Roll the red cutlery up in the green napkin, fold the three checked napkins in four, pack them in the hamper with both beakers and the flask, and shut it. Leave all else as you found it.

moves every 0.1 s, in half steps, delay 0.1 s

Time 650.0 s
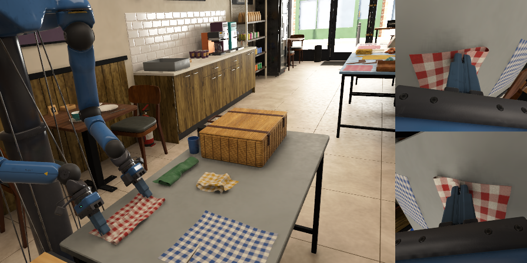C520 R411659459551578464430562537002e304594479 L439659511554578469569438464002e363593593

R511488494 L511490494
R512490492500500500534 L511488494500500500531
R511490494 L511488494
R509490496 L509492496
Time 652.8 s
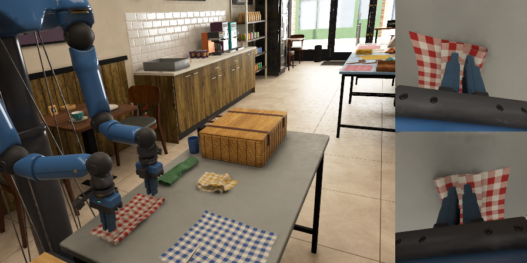C520 R416655456496600500412496547012e341595475 L443655507497600501588503453012e388595563

R500524500 L498524502
R500514500 L498516502
R498510500 L500510500
R500506500
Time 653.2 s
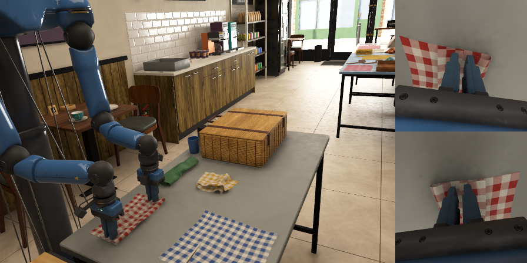C520 R416661456496600500412496547012e341594475 L443661507497600501588503453012e388595562

R500504502500500500509 L500504500500500500510
R495504503 L497504503
R491504504498500500518 L493504505498500498519
R489504506 L491504506
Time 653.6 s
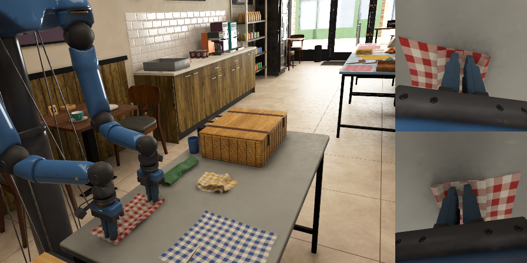C520 R416661456497600500412497547012e341594475 L443661507497600501588503453016e388595562

R491504504500500498514 L491504506498500498509
R491504504 L491504504
R489504504500500500509 L489504504500500500510
R489504506 L489504506
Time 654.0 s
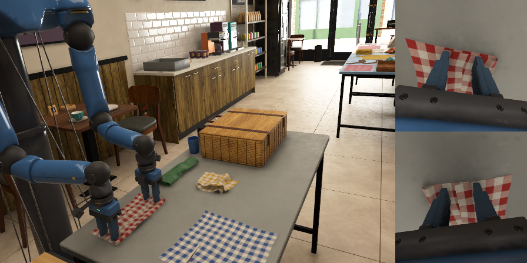C520 R414661457498600500412498547039e338595476 L441661509499600500588500453039e385595565

R489504506500500500510 L489504506500500500509
R489504506 L489504506
R489502506500500500509 L491504506500500500509
R489502506 L491504506
